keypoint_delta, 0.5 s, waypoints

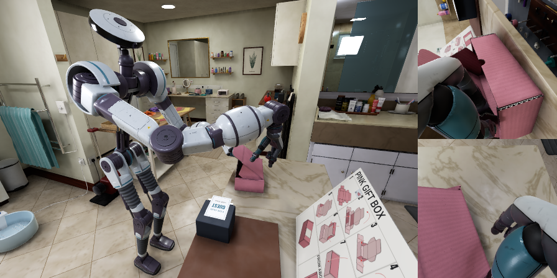R 241 440 775, -46 87 -16, 77 49 42, 82, tips 21 -11 153, 21 127 153, 9 55 93. L 192 495 945, 90 40 -15, 17 -1 98, 0, tips 21 -47 152, 25 -67 155, 9 -56 78. Base. Camera 585, -1 38 93, 100 3 0

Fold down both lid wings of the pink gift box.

R525537546473474536459488520t500500500i500499500m500500499 L486494505499501505497501496t500507500i499492500m500500502 B500500500
